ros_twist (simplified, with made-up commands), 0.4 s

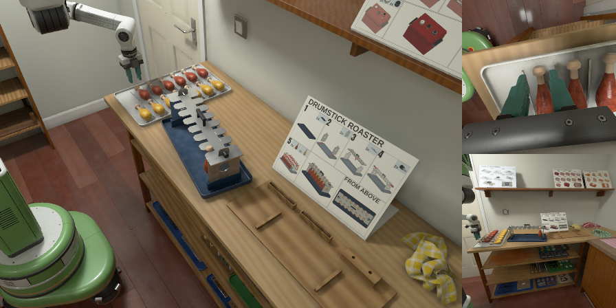R 636 123 969, 0 0 -100, 100 -6 0, 33. Base. Camera 24 -1334 1905, 46 56 -68, 77 -63 0

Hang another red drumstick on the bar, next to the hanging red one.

twist: {linear: {x: -0.001, y: -0.002, z: -0.046}, angular: {x: 0.00, y: 0.00, z: 0.00}}
gripper: {position: 0.033}
cmd_vel: {linear: {x: 0.000, y: 0.000}, angular: {z: 0.000}}
